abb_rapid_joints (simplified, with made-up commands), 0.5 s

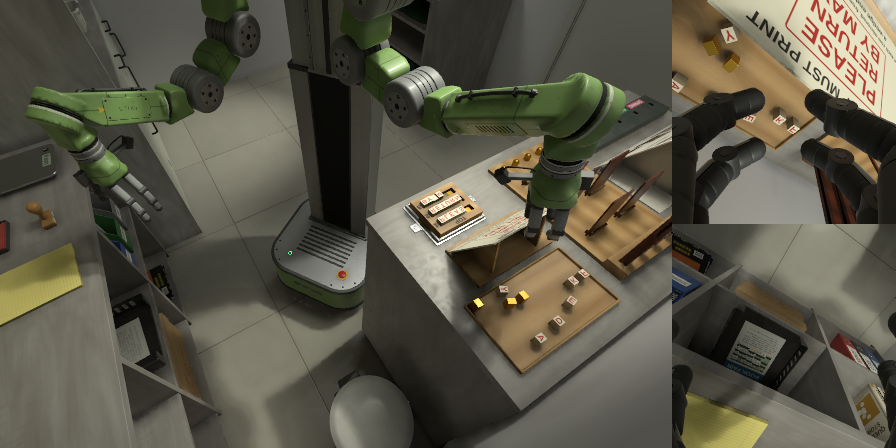R joints 7 -6 59 65 108 161 11, 503 -251 120, 0 0 -100, 0 100 0, 126, tips 18 -74 147, 18 74 147, -18 74 147, -18 -74 147. L joints 64 -18 90 48 48 -146 -1, 235 607 201, -9 19 -98, -99 -15 6, 24, tips 19 20 147, 18 -20 147, -18 -20 146, -18 20 146. Torso joints 718. Base. Camera 750 458 736, -52 -30 -80, -45 89 -4
T_ROB_R: MoveAbsJ [7.3,-6.1,58.7,64.7,108.4,161.2,11.1], v10, fine, tool0;
T_ROB_R: g_MoveTo 126.1;
T_ROB_R: Set_thumb [18.4,-73.8,146.7];
T_ROB_R: Set_index [18.4,73.7,146.7];
T_ROB_R: Set_middle [-18.4,73.7,146.7];
T_ROB_R: Set_ring [-18.4,-73.7,146.7];
T_ROB_L: MoveAbsJ [64.0,-17.9,89.6,48.4,48.2,-146.0,-1.4], v10, fine, tool0;
T_ROB_L: g_MoveTo 24.3;
T_ROB_L: Set_thumb [18.6,20.2,147.0];
T_ROB_L: Set_index [18.4,-20.1,147.1];
T_ROB_L: Set_middle [-18.4,-20.0,146.4];
T_ROB_L: Set_ring [-18.4,19.9,146.4];
Set_torso [717.7];
Set_base [0.0,0.0,0.0];

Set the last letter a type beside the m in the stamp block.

T_ROB_R: MoveAbsJ [7.3,-6.2,58.8,64.7,108.4,161.2,11.0], v10, fine, tool0;
T_ROB_L: MoveAbsJ [61.8,5.7,58.7,46.9,40.9,-123.4,-40.2], v300, fine, tool0;
T_ROB_L: g_MoveTo 24.4;
T_ROB_L: Set_thumb [18.6,19.4,147.0];
T_ROB_L: Set_index [18.4,-19.8,147.1];
T_ROB_L: Set_middle [-18.4,-20.0,146.3];
T_ROB_L: Set_ring [-18.4,20.0,146.4];
Set_base [0.1,0.0,0.0];
